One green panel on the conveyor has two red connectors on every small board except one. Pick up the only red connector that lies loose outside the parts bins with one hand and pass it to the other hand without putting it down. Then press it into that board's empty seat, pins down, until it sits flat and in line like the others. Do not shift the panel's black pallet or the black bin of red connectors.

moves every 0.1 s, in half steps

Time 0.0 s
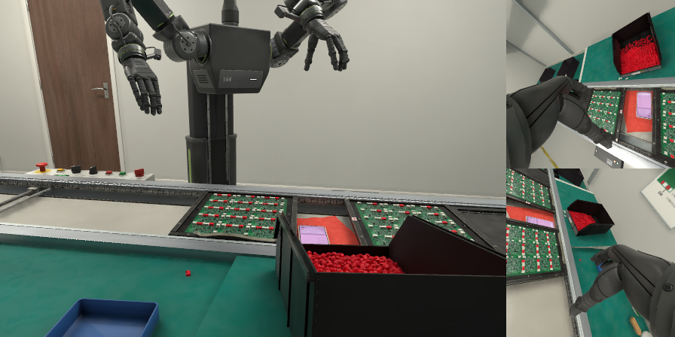C515 R439517444500600500560500420080t513490603i518589604m503590605r489590602l476588586e400417504 L543492459500600500440500580080t513510603i518411604m503410605r489410602l476412586e564436546

R500498504 L500498504
Rm500499500
Ri498500500m500484499r500491501l500498501
Ri496500500m500463488r500464495l502480506
Ri496500500m501453468r502446473l505455497
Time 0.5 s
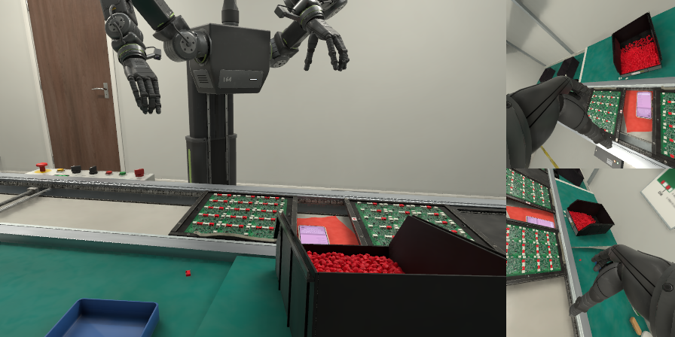C515 R439517444500600500560500420073t513490603i515589604m503562599r489566601l477576590e401416504 L543492460500600500440500580080t513510603i518411604m503410605r489410602l476412586e564436546

Ri497500500m502464463r502456456l506448473
Rm501484473l503467461
Rm501496488l502489470
Rm500499494l500500486
Rm500500496r500501496l501500496
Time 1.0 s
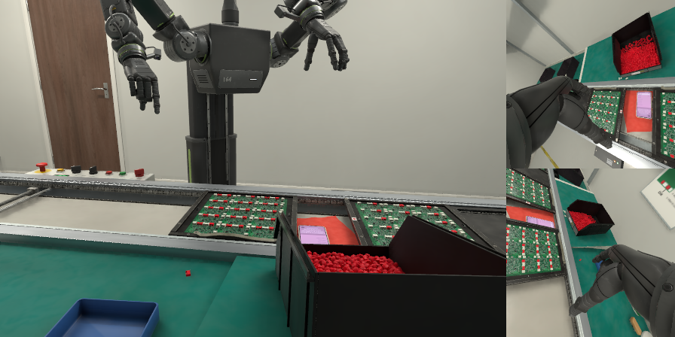C515 R439517444500600500560500420060t513489603i513589604m505537564r491533559l482532552e401416504 L543492460500600500440500580080t513510603i518411604m503410605r489410602l476412586e564436546

Rr500500498 Lm500501500
Rr500500498l500500499 Li498500500m500516499r500509501l500502501
Rr500500499 Li497500500m500537488r500536496l502520506
Li496500500m501547468r502554473l505545497
Rl500501499 Li497500500m502536463r502544457l506552473
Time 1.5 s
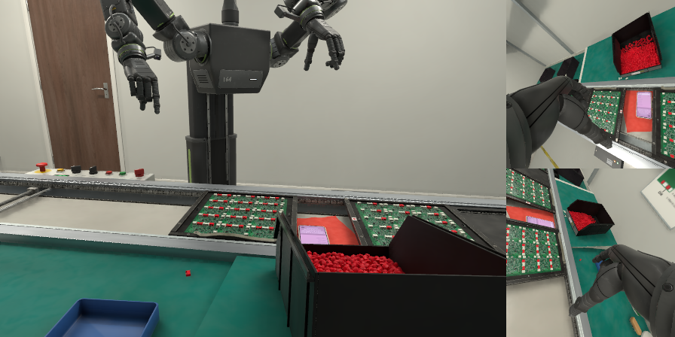C515 R439517444500600500560500420060t513489603i513589604m505537563r491533556l482532551e401416504 L543492460500600500440500580065t513510603i514411604m504455584r490457588l479446589e564436546

Rr500501499 Lm501516473r502521462l504533460
Li499500500
Lm500501495l500500488
Lm500500496r500500498l501500498
R500498500 Lr500499496l500500498
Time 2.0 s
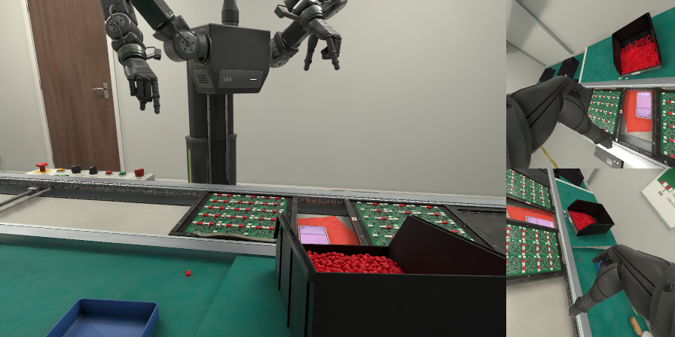C515 R439517444500600500560500420060t513489603i513589604m505537563r491534556l482533550e401416504 L543492460500600500440500580061t513511603i513411604m505463563r491467558l482468552e564436546

R498498490496500500500
R497496472492502498500 Lr500499498
R492494448486504495500
R487492425482506495500
R482492405478510493500
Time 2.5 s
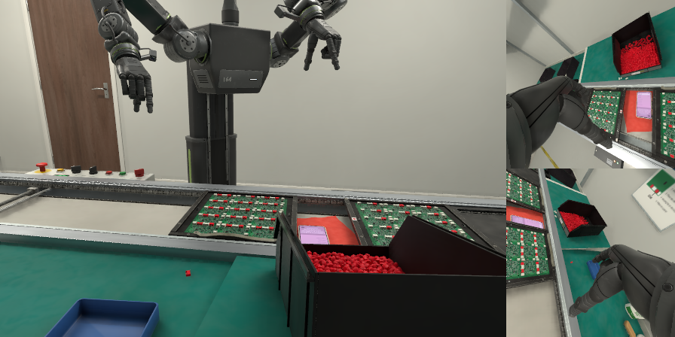C515 R437517433503600492558492419060t513489603i513589604m505537563r491534556l482533550e394423502 L543492460500600500440500580061t513511603i513411604m505463563r492466556l482467550e564436546

R479494387476512491500e429604471
R478498375476516491500e430630465
R478504369478522489500e438652459
R482514367482526489500e454670452
R490528371489528487500e481678443
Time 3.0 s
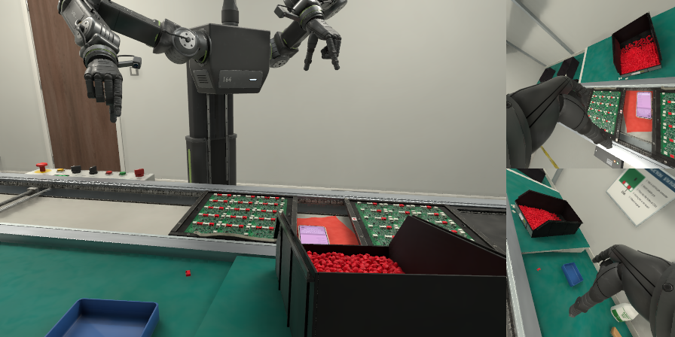C515 R433518405508597478544476414060t513489603i513589604m505537563r491534556l482533550e381450494 L543492460500600500440500580061t513511603i513411604m505463563r492466556l482467550e564436546

R504544380495528488500e507680436
R521558395503528486500e539674434
R544568412511524486500e567660433
R565576431519518487500
R586578452523512489500
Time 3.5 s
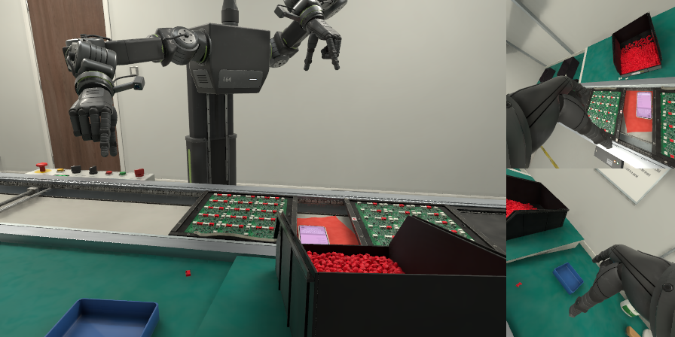C515 R441532384515598484526480406060t513489603i513589604m505537563r491534556l482533550e389485480 L543492459500600500440500580061t513511603i513411604m505463563r492466556l482467550e564435546

R601574471524508491500
R607564487524504493500e610576455
R604552499524500495500e606558465
R594538506520496495500e591542472
R574526509516496497500e571526481
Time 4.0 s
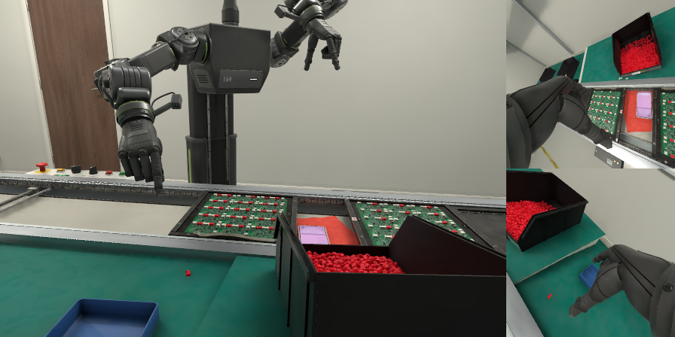C515 R462545382520598502525497403060t513489603i513589604m505537563r491534556l482533550e411501471 L543492460500600500440500580061t513511603i513411604m505463563r492466556l482467550e564435546

R548516510510496498500e547516488
R524506509
hold
hold
hold
hold
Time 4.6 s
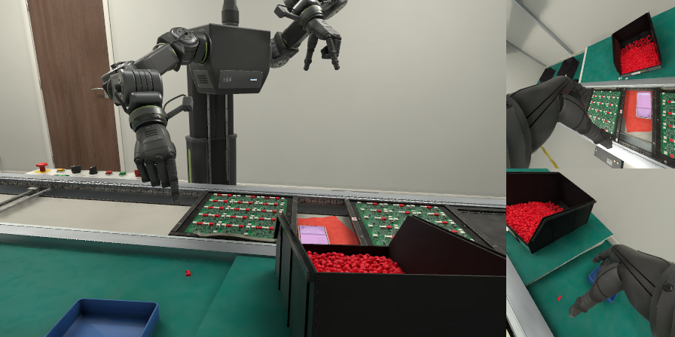C515 R467547383520598506526500404060t513489603i513589604m505537563r491534556l482533550e417503470 L543492460500600500440500580061t513511603i513411604m505463563r492466556l482467550e564435546

hold
hold
R502496506
hold
hold
R500496504
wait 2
R500500504 L502502504
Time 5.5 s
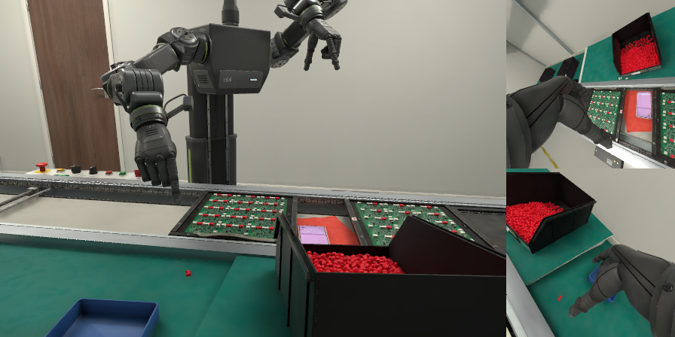C515 R467547383520598506526500404060t513489603i513589604m505537563r491534556l482533550e416503470 L543492460500600500440500580061t513511603i513411604m505463563r492466556l482467550e564436546

R500508504e506512498 L502510504e498514496
R500524504e506528498 L500526504e498530496
R502542504e506544498 L500542502e498546496
R500556502e508554498 L500556502e500556496
R500560502e508556500 L500562502e500560496
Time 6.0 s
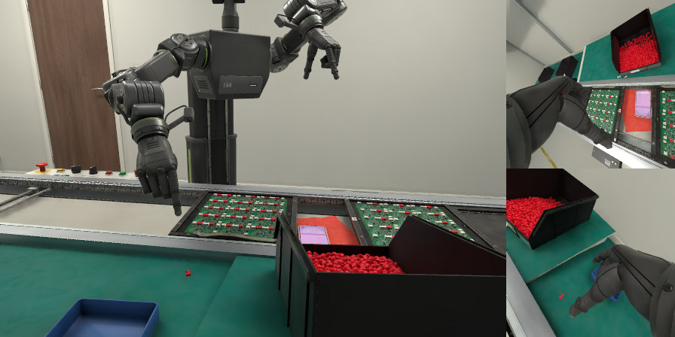C515 R467554383520598506526500404060t513489603i513589604m505537563r491534556l482533550e416510470 L543499459500600500440500580061t513511603i513411604m505463563r492466556l482467550e564442546

R500556504e506554498 L500558504e500556496
R500548504e504552498 L500550504e500554498
R500548504e504552498 L502548504e498554498
R500550504e506554498 L502552504e500556498
R500550504e506552498 L502550504e500554498
